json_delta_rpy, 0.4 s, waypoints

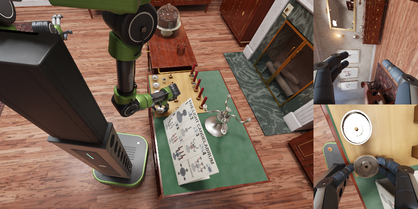R 238 -319 818, 0 0 -100, 11 -99 1, 49, tips 0 -33 145, 12 32 147, -12 34 146. L 501 326 1232, 95 24 -18, -17 -4 -98, 80, tips 0 49 146, 12 -48 147, -12 -48 147. Base. Camera -347 -345 1817, 53 5 -85, 12 -99 2

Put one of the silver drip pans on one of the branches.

{"right": {"position": {"x": 40.1, "y": -65.8, "z": 134.5}, "rotation": {"roll": -3.6, "pitch": -6.5, "yaw": -22.6}, "grip": 0.27, "thumb": {"thumb_x": 0.0, "thumb_y": 18.7, "thumb_z": -4.7}, "index": {"index_x": 0.0, "index_y": -15.3, "index_z": -3.1}, "middle": {"middle_x": 0.0, "middle_y": -16.0, "middle_z": -3.1}}, "left": {"position": {"x": -0.5, "y": 0.6, "z": 0.1}, "rotation": {"roll": -0.1, "pitch": 0.0, "yaw": 0.0}, "thumb": {"thumb_x": 0.0, "thumb_y": 0.2, "thumb_z": 0.0}, "index": {"index_x": 0.0, "index_y": 0.0, "index_z": -0.4}, "middle": {"middle_x": 0.0, "middle_y": 0.0, "middle_z": -0.4}}, "base": {"forward": -0.2, "left": 0.0, "turn_left": 0.0}}
